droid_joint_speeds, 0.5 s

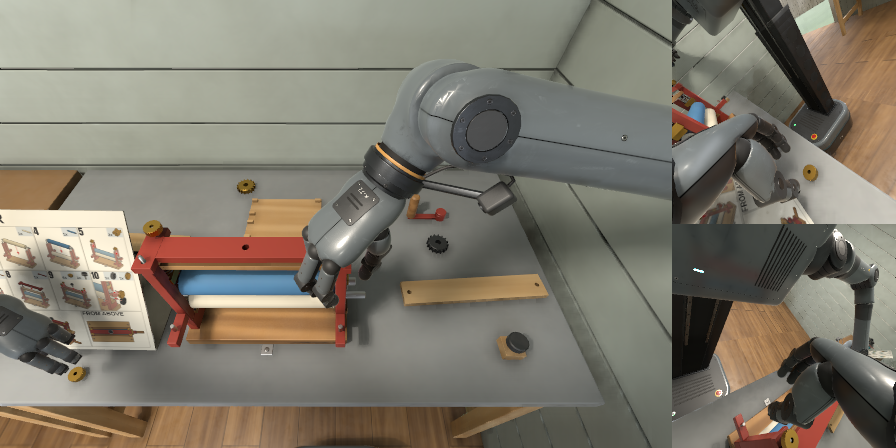R joints 68 66 -50 139 121 -68 -37, 323 -14 332, 0 0 -100, -52 85 0, 37, tips 17 20 124, 26 74 125, 6 74 124, -13 40 67. L joints 51 102 -92 93 142 -69 -133, 310 505 86, 1 0 -100, 34 94 1, 40, tips 16 -19 123, 26 -75 124, 6 -75 124, -13 -41 66. Torso joints 690. Base. Head 0 50. Camera 127 0 680, 64 0 -77, 0 -100 0

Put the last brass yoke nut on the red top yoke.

[0.00, 0.00, 0.00, 0.00, 0.00, 0.00, 0.00, 0.62, 0.000, 0.000, 0.000, 0.000, 0.000, 0.000, 0.000, 0.000, 0.000, 0.000, 0.000, 0.000, 0.10, -0.08, -0.22, -0.06, 0.05, 0.09, -0.08, 0.59, 0.000, 0.000, 0.000, 0.000, 0.000, 0.000, 0.000, 0.000, 0.000, 0.000, 0.000, 0.000, 0.000, 0.000, 0.000, 0.000, 0.00, 0.00]
